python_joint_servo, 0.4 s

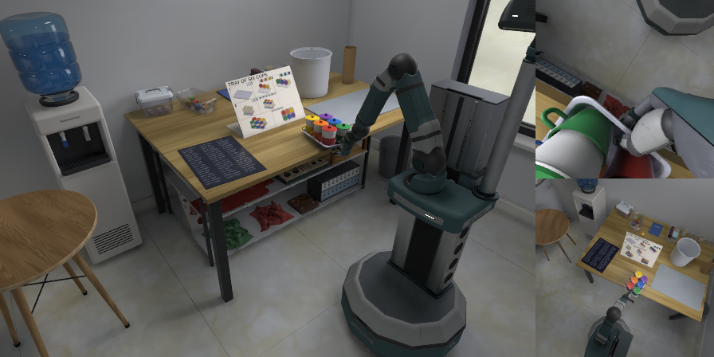R joints 96 27 131 -16 -172, -13 -522 770, -18 -95 -25, 14 23 -96, 0, tips 14 42 123, 21 52 126, 1 53 126. Torso joints 477. Base. Camera 1178 611 1678, -47 -68 -56, -81 58 -4
arm.servo_j([1.672, 0.465, 2.282, -0.283, -3.000])
arm.gripper.move(0.000)
arm.move_thumb(0.014, 0.042, 0.123)
arm.move_index(0.021, 0.052, 0.126)
arm.move_middle(0.001, 0.053, 0.126)
torso.move(0.477)
base.move(0.000, 0.000, 0.000)

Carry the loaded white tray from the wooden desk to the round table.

arm.servo_j([1.672, 0.381, 2.299, -0.241, -2.996])
arm.move_thumb(0.019, 0.073, 0.108)
arm.move_index(0.019, 0.028, 0.113)
arm.move_middle(0.005, 0.039, 0.118)
